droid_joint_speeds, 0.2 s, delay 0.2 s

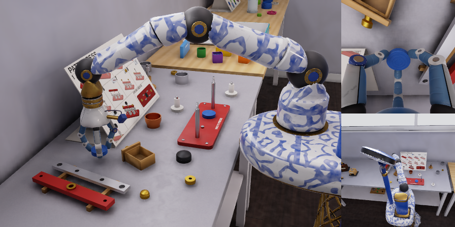R joints -20 60 1 58 0 63 -40, 633 211 45, -1 0 -100, 50 86 0, 45, tips 0 -30 146, 27 15 147, -27 15 146. Torso joints 576. Base. Camera 83 1106 669, 30 -84 -45, -95 -32 -3

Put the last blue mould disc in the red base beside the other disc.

[0.23, -0.63, 0.01, 0.79, 0.00, -0.16, -0.22, 0.79, 0.000, 0.000, 0.000, 0.000, 0.000, 0.000, 0.000, 0.000, 0.000, 0.000, 0.000, 0.000, 0.00]
